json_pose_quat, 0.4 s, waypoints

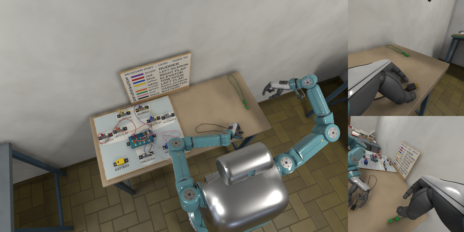R 474 -389 242, -4 31 -95, 75 64 18, 15, tips 15 26 124, 15 68 126, 7 44 74. L 384 -229 14, -23 -58 -78, -93 37 0, 19, tips 16 -23 124, 15 -71 125, 7 -44 73. Base. Camera 23 322 1356, 41 -12 -90, -33 -95 -2
{"right": {"position": [0.474, -0.389, 0.242], "rotation": [0.081, -0.403, -0.901, -0.135], "gripper": 0.015, "thumb": [0.015, 0.026, 0.124], "index": [0.015, 0.068, 0.126], "middle": [0.007, 0.044, 0.074]}, "left": {"position": [0.384, -0.229, 0.014], "rotation": [0.273, 0.531, -0.781, 0.184], "gripper": 0.019, "thumb": [0.016, -0.023, 0.124], "index": [0.015, -0.071, 0.125], "middle": [0.007, -0.044, 0.073]}, "base": [0.000, 0.000, 0.000]}

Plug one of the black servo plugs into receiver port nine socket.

{"right": {"position": [0.475, -0.389, 0.242], "thumb": [0.015, 0.025, 0.125]}, "left": {"position": [0.391, -0.210, 0.029], "rotation": [0.328, 0.516, -0.760, 0.222], "gripper": 0.000, "thumb": [0.016, -0.037, 0.121], "index": [0.016, -0.061, 0.123], "middle": [0.007, -0.043, 0.070]}}
